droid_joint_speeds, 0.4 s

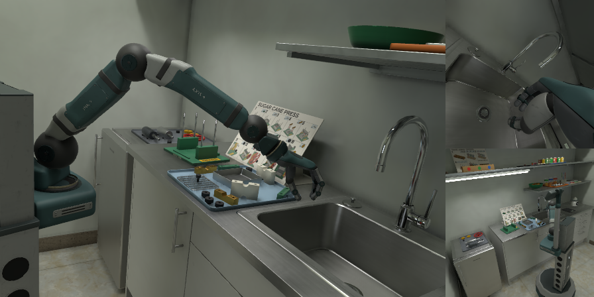R joints 54 32 86 8 -6, 486 -570 1023, 12 -28 -95, 62 -73 29, 23, tips 15 28 124, 21 66 125, 4 66 125. Torso joints 571. Base. Camera -407 -995 1371, 75 62 -25, 66 -74 12

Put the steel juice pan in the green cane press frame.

[0.00, 0.00, 0.00, 0.00, 0.00, 0.75, 0.000, 0.000, 0.000, 0.000, 0.000, 0.000, 0.000, 0.000, 0.000, 0.000, -0.151, -0.016, 0.538]
